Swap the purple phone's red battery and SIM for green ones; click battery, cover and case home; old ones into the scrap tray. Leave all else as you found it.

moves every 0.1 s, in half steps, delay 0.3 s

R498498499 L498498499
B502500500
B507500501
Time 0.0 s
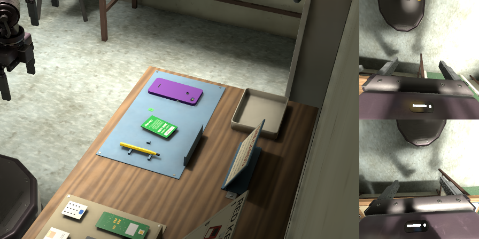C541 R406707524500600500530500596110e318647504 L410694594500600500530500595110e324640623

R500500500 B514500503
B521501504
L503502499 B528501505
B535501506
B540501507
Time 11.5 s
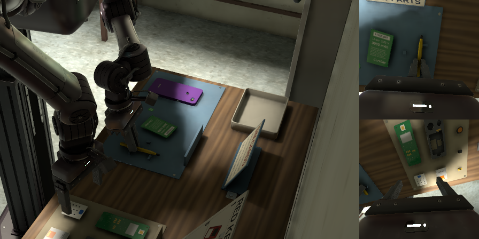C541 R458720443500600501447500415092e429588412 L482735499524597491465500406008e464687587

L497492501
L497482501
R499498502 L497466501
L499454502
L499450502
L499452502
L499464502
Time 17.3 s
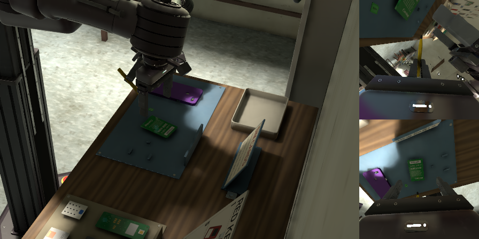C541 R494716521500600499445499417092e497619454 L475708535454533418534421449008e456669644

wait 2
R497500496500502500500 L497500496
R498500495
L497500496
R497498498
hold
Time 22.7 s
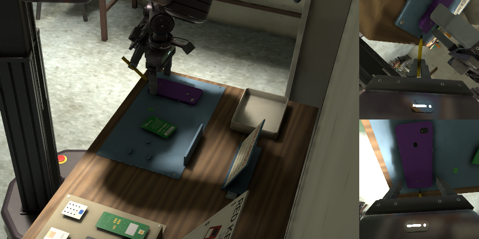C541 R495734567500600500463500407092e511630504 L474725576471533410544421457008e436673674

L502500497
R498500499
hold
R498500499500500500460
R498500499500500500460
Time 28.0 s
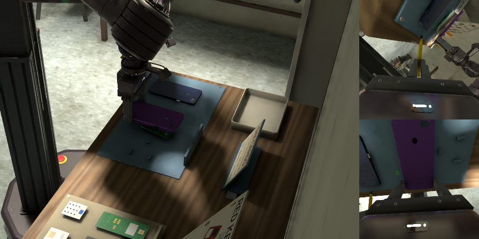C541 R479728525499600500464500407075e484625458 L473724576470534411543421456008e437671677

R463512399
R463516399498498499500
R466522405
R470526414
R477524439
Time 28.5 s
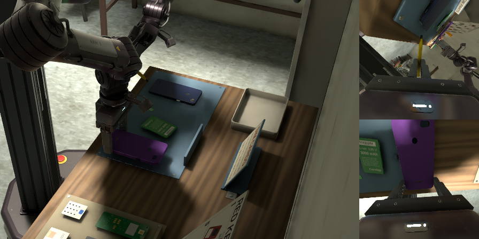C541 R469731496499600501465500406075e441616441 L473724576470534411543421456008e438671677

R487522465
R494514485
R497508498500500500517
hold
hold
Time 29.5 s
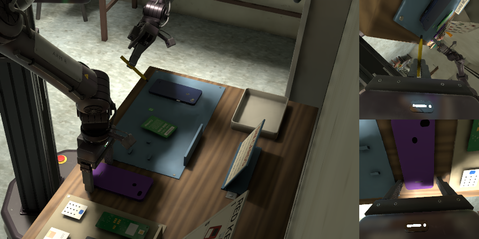C541 R462738476499600500465500406092e426611442 L473724576470534411543421456008e438672677

hold
hold
R500498504 L498500503
hold
R498498503
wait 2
R497490501
R500480504
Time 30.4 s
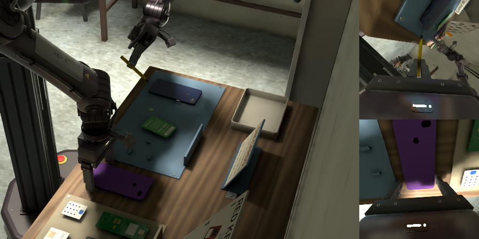C541 R462738477499600500465500406092e427611442 L473724576470534411543421456008e438671677

R504470518
R511464534
R521470557
R529478580
R533486592
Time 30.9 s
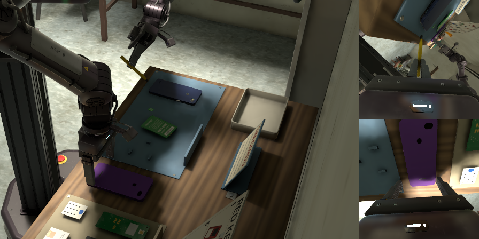C541 R463734479499600500465500406092e424610443 L473724576470534411543421456008e438671677

R536490596
R534492599500502500500
R532494598
R534496599
R535498597e639542571
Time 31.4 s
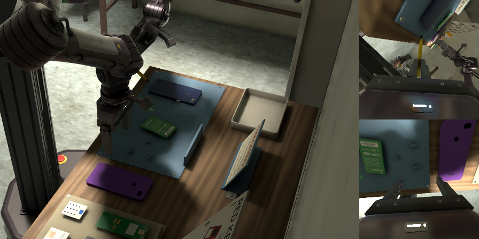C541 R472729502499600500465500406092e445618442 L473724576470534411543421456008e438671677

R535500597e627536585
R535500597500502500500e610532594
R532502598
R532502598
R532504598
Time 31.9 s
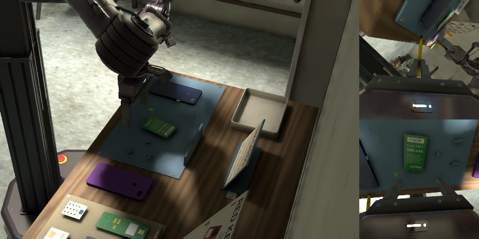C541 R482729528499600500464500407092e482630457 L473724576470534411543421456008e438671677

R533506596e562500606
R533508592501502498500e551494602
R533510585e533504589
R522510563500500500500
R513506539
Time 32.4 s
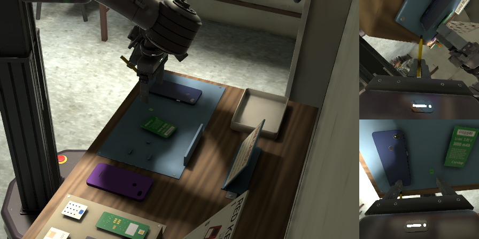C541 R492730555499600500464500407092e503636484 L473724576470534411543421456008e437671677

R504502518
hold
hold
hold
hold
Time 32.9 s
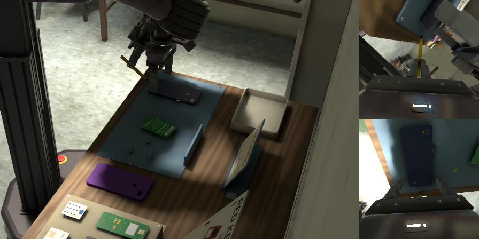C541 R496732568500600499463499407092e508637500 L473724576470534411543421456008e437671677

hold
R497500496
R498500495
hold
hold
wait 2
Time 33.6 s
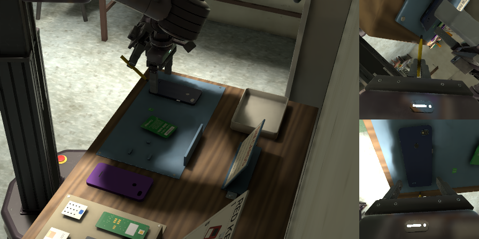C541 R496732567500600500463500407092e508637500 L473724576470534411543421456008e437671677

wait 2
R496504500500500500492 L499502497
R493512501 L502504497
R490518501501502498500 L506508494
R490518501 L507510492
R493514501 L508508490
R496508500500500500460 L508504493
R498502499500500500460 L505502496
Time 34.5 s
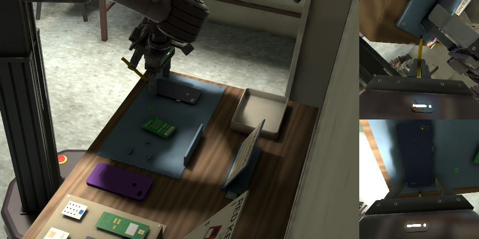C541 R495735568500600500462500407084e508639500 L474726576470533411543421456008e438672676

R498500499500500500460 L501500498
R499500497500500500490
R499500497500500500490
R499500497500500500490
hold
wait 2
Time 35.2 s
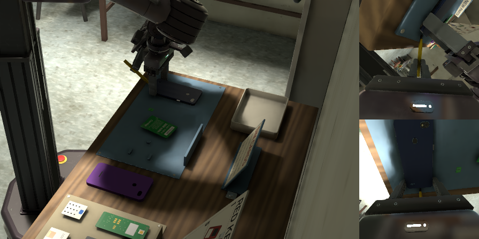C541 R494737568500600500462500407071e507640501 L476727575470534411543421456008e440673675

hold
L499500497
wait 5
L497498496
hold
hold
L499500497
hold
R498500499
R496500500502500501500 L504498497
R492500502501500503500 L510498494
R489498503503500504500 L510500494
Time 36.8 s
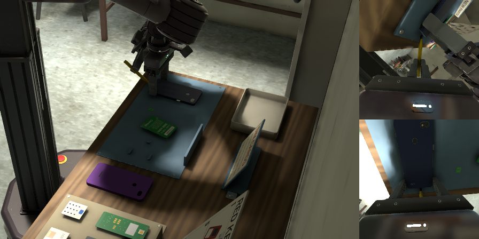C541 R494737568500600500462500407071e507640501 L476727574470534411543421456008e440673674

R486494504503500506500 L510504494499498497500
R484490505 L511506492
R483486506505500507500 L513508493
L513508493
hold
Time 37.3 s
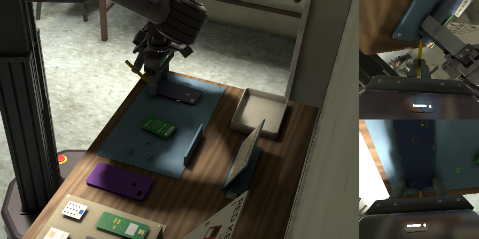C541 R494736568499600500462500407071e507640500 L477727574469533411543421456008e442674673

hold
R485498506502500508500
R485498506506500510500
R485498506505500512500
R485498506506500510500 L510506494
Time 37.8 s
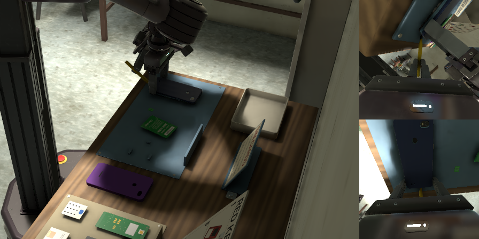C541 R494735568498600501462500407071e507639499 L476727574469532411543421456008e442674673

R492498502504500505500 L504502497
R497498501500500500500 L495498502
R500494500499500497500 L491496504
R497488496498500495500 L489496503
R491480483498500495500 L489492499502496501500
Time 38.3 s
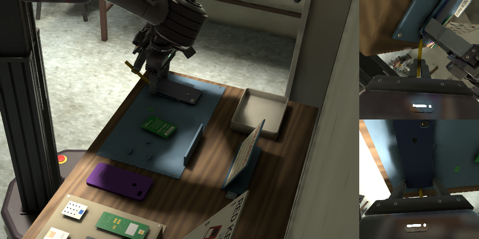C541 R494735568494600503462500407071e507639498 L476727574470533411543421456008e442674673

R485476466498500495500 L490484497504492505500
R477476439 L496480491505488507500
R469480416498498499500 L503480486507484508500
R464486404 L511484484507484508500
R463490402e456474407 L515490485505488507500
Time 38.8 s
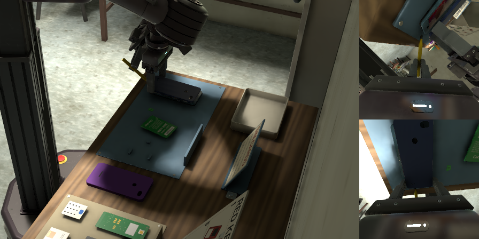C541 R492731563498600501462501407071e507637495 L475725574474535410547423457008e437672676

R464494400e441474401 L516494488504492505500
R464496400500498500500e424472398 L511496492503494504500
R462498401e409472401 L505498496502498501500
R462498401e391468407
R462500401e374464414
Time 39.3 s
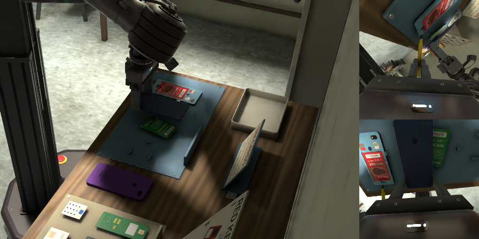C541 R483728536499600501463500407071e496631471 L478722570482538409556428459008e434673676

R463502402 L497500501
R463506402
R462508401500498500500
R464510400
R465514403498498499500
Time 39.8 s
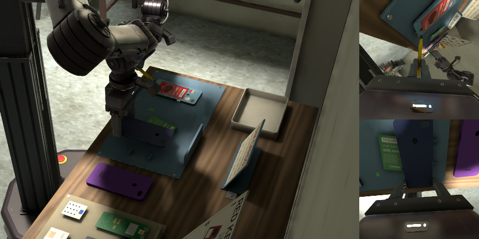C541 R472728506498600501464500407071e455620443 L478722570482538409557429459008e434673675

R467520408
R470524419
R479524443
R488520468
R493514487
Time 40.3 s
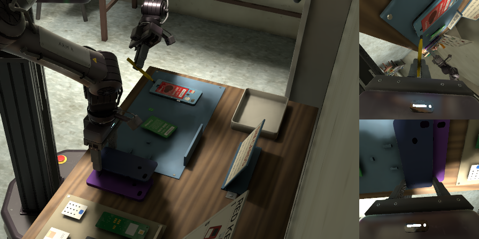C541 R464732483499600501465500406071e427612442 L478722570482538409557429458008e434673675

R498506499500498500521
hold
R497502501500500500500
hold
hold
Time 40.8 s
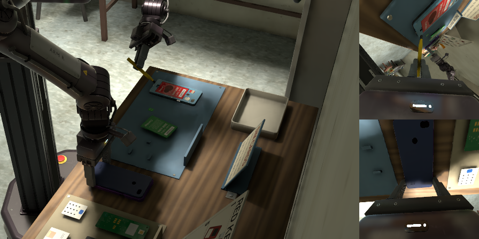C541 R462736476499600501466500406071e424610443 L479722570482538409557429459008e434673675

R498502503
hold
hold
R499498502
hold
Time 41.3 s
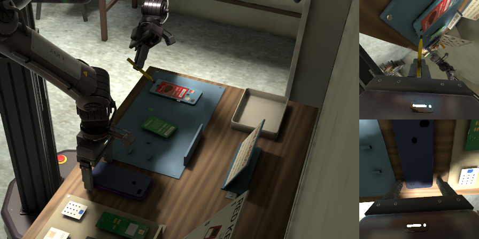C541 R461737476499600501466500406092e425610443 L479722570482538409557429458008e434673675

hold
hold
hold
R498498503 L498500503
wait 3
R501490503
R501482507500500500467
R508472523
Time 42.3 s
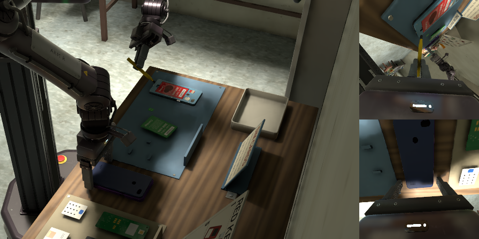C541 R461736477499600501466500406092e425610443 L479722570482538409557429459008e434673675

R518468542
R528472564
R538480581500502500500
R543488588
R542492592 L499498502
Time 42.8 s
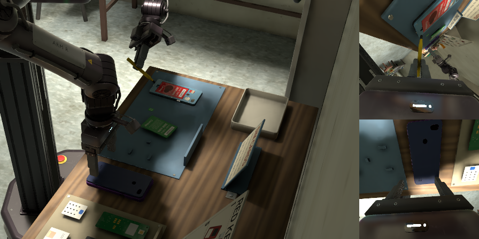C541 R465730485499600501465500406068e428611442 L478722570482538409557429458008e434673675

R541492594
R542492592
R541496591498502499500e640538553
R540496593e634534568
R542498592e618528575
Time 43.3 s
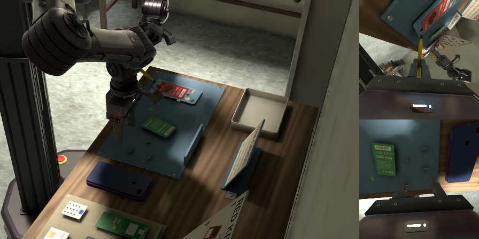C541 R477728507499600501465500406059e454620443 L479722570482538409557429458008e434673675

R544498593501502498500e603522583
R542500592
R540500593
R540502593
R541502591500502500500
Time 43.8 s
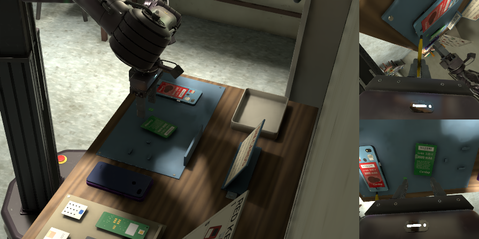C541 R489727532500600500463500407059e488629462 L479722570482538409557429459008e434673675

R541504587e545508587
R537506578e541490587
R527506559e529486567
R518504538501500498500
R507502516
